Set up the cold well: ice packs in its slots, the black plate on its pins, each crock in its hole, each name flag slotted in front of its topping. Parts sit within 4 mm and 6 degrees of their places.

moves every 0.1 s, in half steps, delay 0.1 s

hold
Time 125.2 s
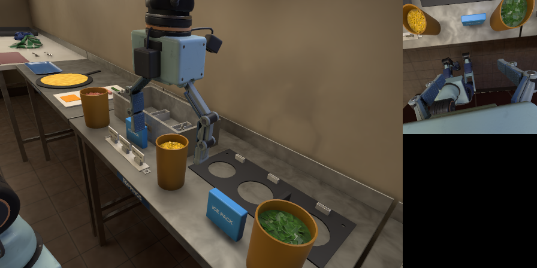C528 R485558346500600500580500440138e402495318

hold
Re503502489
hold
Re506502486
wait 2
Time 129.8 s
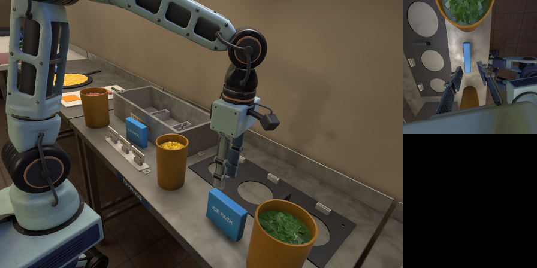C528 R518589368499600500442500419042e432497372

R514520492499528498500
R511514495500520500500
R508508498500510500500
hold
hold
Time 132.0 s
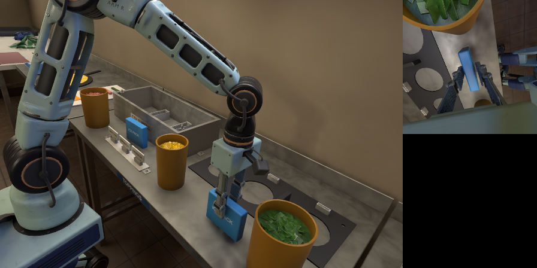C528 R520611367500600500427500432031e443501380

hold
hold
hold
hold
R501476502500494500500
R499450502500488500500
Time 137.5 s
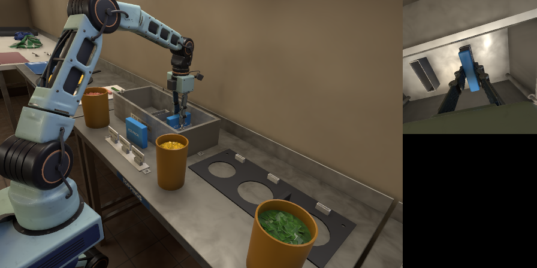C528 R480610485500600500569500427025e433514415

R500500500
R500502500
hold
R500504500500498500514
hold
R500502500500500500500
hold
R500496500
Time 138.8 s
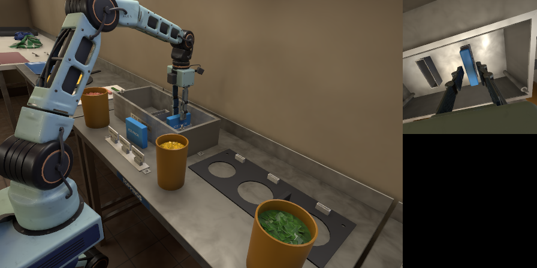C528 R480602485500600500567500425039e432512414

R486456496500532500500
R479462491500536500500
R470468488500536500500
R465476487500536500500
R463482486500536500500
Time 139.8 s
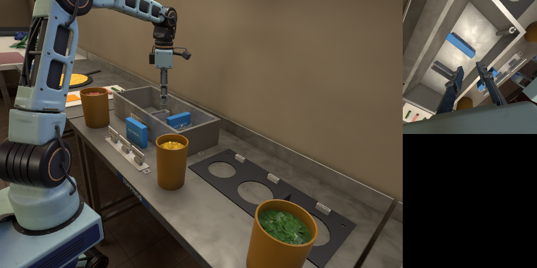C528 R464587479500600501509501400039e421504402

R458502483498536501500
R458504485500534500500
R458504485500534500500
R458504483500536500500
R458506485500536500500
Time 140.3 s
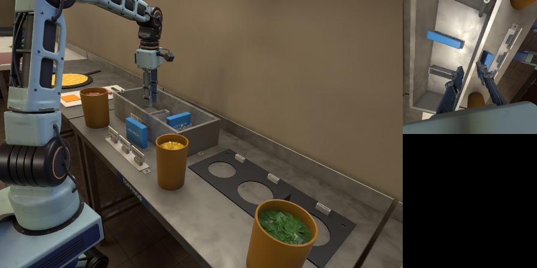C528 R452587475500600500475500403039e417501396

R458508485501536502500
R458510485501536502500
R460514484500534500500
R463518486500532500500
R474518491500526500500
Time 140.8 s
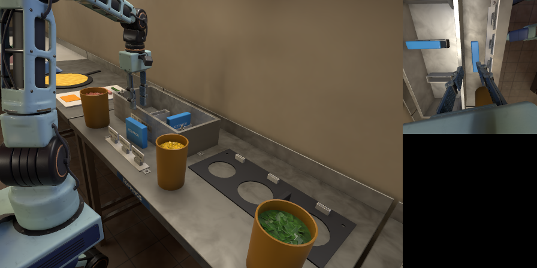C528 R441590470501600500444501417039e414498389

R489514497500516500500
R496508499
R498504499501502502500
hold
hold
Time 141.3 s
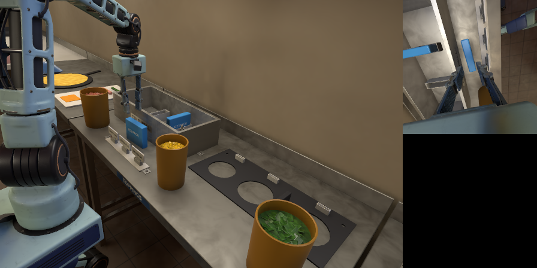C528 R437593469500600500433500426039e413498388

hold
R498518501498502501500e491504513
R496538501
R494554502499500502500
R498558501499500502500
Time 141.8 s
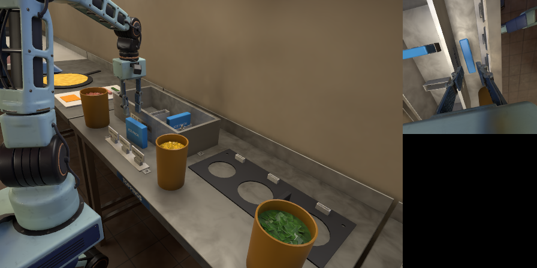C528 R437597469500600500432499426039e412499390

R499554498
R500542500
R499530498
R500520500
hold
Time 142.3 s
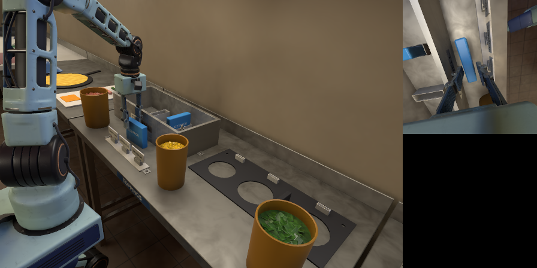C528 R436610469499600499432498427039e411501395

R500502500
R500500500500500500476
hold
hold
hold
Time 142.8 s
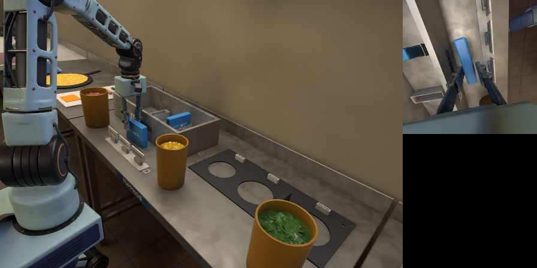C528 R436611469499600499432498427030e411501396

hold
hold
hold
hold
R500476500
R500450500
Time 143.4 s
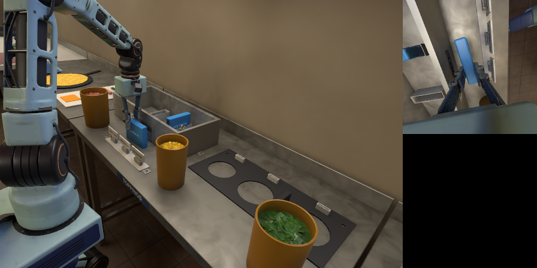C528 R436611469499600499432498427025e411501396

R500424500
R500410500500498500500
R500410500500490500500
R501422502500482500500
R501436504500474500500
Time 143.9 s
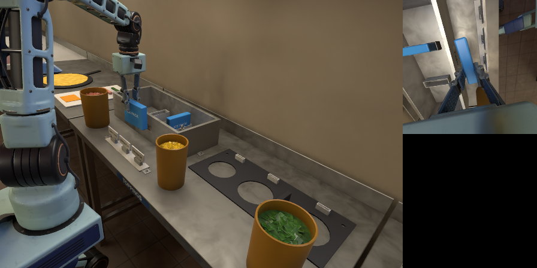C528 R436590469499600499436499423025e412498388

R502444506500468500500
R504448513500464500500
R507454523500464500500
R510466537499464498500
R513478546499464498500
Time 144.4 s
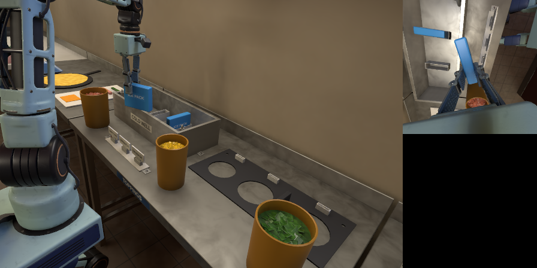C528 R437575473499600499463499407025e413498388

R515492552500464500500
R517500551502464499500
R515506552502464499500
R514510550502464499500
R517512551502464499500
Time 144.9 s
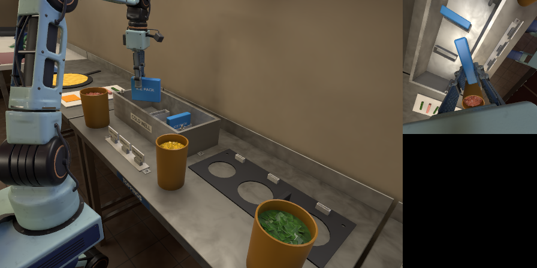C528 R442575488499600499501499400025e415505405

R514510550502466499500
R514514550501466498500
R514518550501464498500
R513524546500464500500
R512528542500464500500
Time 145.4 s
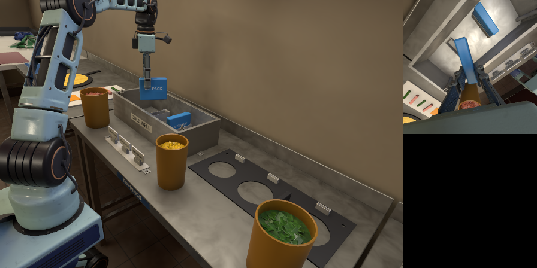C528 R445579501500600499531499405025e418512416

R512536536502464499500
R509540531502466499500
R507544523502466499500
R502546514502466499500
R502536506502476499500e495504505
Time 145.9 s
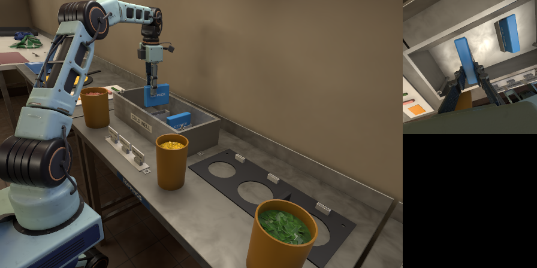C528 R448591509499600500561500421025e422520425

R502522501502488499500
R500508500499494498500
R500500500
R498500501
hold
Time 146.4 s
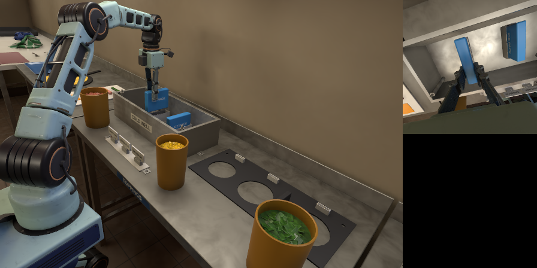C528 R448595510500600500568500427025e422520426

hold
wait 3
R500512500
R500526500498500499500
R500536500
R500538500
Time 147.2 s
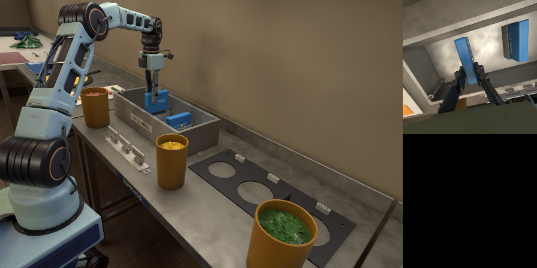C528 R448598510500600499568499427025e422521426

R500540500
R498538501
R500530500
R500518500
R500508500
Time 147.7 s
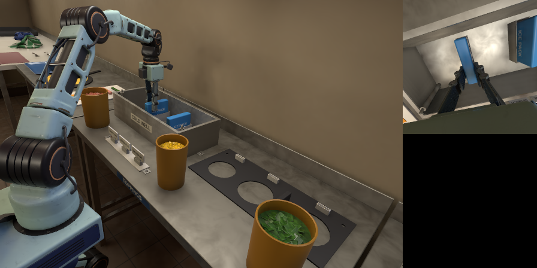C528 R448609510500600499568499427025e421523428

hold
hold
R500500500
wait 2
R500502500500500500514
hold
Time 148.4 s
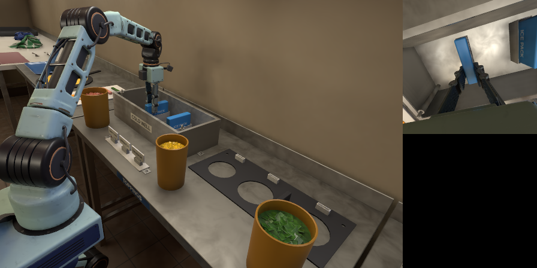C528 R448610510501600499568499427025e421523428

hold
hold
R500496500
R500476500
R502452499500502500500
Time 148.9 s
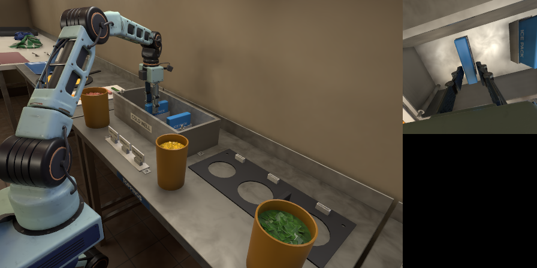C528 R448610510500600498568498427039e421523428

R505428496500512500500
R508420492500524500500
R515426481500532500500
R527440470500536500500
R540456459500538500500
